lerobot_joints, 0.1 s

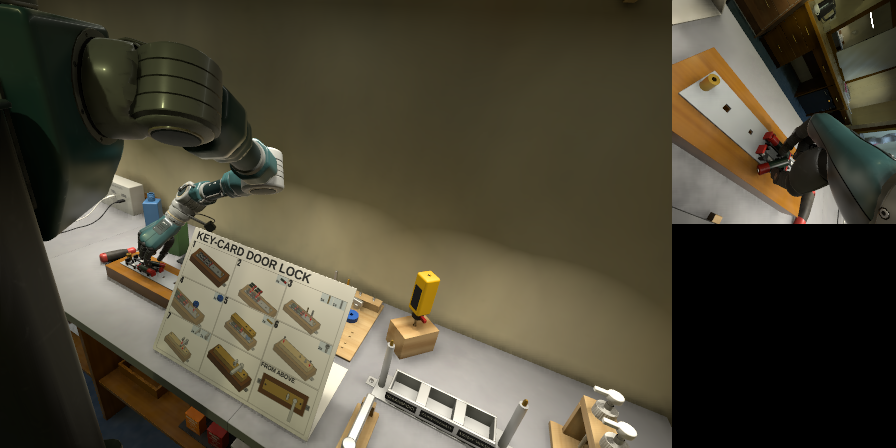R joints 58 20 -94 62 -63 56 53, 496 42 73, 23 29 -93, -79 62 0, 9, tips 15 30 124, 15 64 126, 7 44 74, -10 40 65, -21 39 60. Torso joints 905. Base. Camera -395 -277 637, 88 -21 -42, -18 -98 11
{"j1.pos": 58.1, "j2.pos": 20.1, "j3.pos": -94.3, "j4.pos": 61.8, "j5.pos": -62.8, "j6.pos": 55.8, "j7.pos": 52.8, "grip.pos": 10, "thumb_x.pos": 14.8, "thumb_y.pos": 29.6, "thumb_z.pos": 124.2, "index_x.pos": 15.1, "index_y.pos": 63.9, "index_z.pos": 125.6, "middle_x.pos": 6.6, "middle_y.pos": 44.1, "middle_z.pos": 74.3, "ring_x.pos": -9.6, "ring_y.pos": 40.5, "ring_z.pos": 65.3, "little_x.pos": -21.4, "little_y.pos": 39.3, "little_z.pos": 59.9, "t1.pos": 905.3, "forward.pos": 0.0, "left.pos": 0.0, "turn_left.pos": 0.0}

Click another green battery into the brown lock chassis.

{"j1.pos": 60.0, "j2.pos": 19.9, "j3.pos": -95.2, "j4.pos": 63.2, "j5.pos": -63.3, "j6.pos": 57.3, "j7.pos": 54.8, "grip.pos": 7, "thumb_x.pos": 15.3, "thumb_y.pos": 31.6, "thumb_z.pos": 123.8, "index_x.pos": 15.6, "index_y.pos": 60.9, "index_z.pos": 125.1, "middle_x.pos": 6.6, "middle_y.pos": 43.4, "middle_z.pos": 73.4, "ring_x.pos": -9.6, "ring_y.pos": 40.0, "ring_z.pos": 65.6, "little_x.pos": -20.6, "little_y.pos": 39.6, "little_z.pos": 59.2, "t1.pos": 905.4, "forward.pos": 0.0, "left.pos": 0.0, "turn_left.pos": 0.0}
